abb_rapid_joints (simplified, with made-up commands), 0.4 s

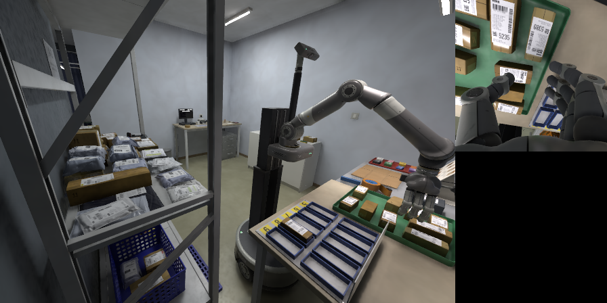R joints 1 44 4 86 -20 59 64, 681 21 987, -1 0 -100, 25 -97 0, 65, tips 0 -46 176, 30 43 178, 0 43 178, -30 43 178. Torso joints 847. Base. Camera 698 -1014 1434, -76 57 -31, 59 81 3
MoveAbsJ [1.1,43.9,4.3,86.0,-19.8,59.1,64.5], v10, fine, tool0;
g_MoveTo 65.3;
Set_thumb [0.0,-45.8,175.8];
Set_index [30.3,42.9,178.1];
Set_middle [0.0,42.8,178.1];
Set_ring [-30.3,42.9,178.1];
Set_torso [847.2];
Set_base [0.0,0.0,0.0];

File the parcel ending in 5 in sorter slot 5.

MoveAbsJ [-6.6,54.6,3.1,70.2,-20.3,64.8,77.7], v300, fine, tool0;
g_MoveTo 65.4;
Set_thumb [0.0,-45.5,175.7];
Set_index [30.3,43.3,178.2];
Set_middle [0.0,43.3,178.2];
Set_ring [-30.3,43.3,178.2];
Set_base [0.2,0.0,0.0];
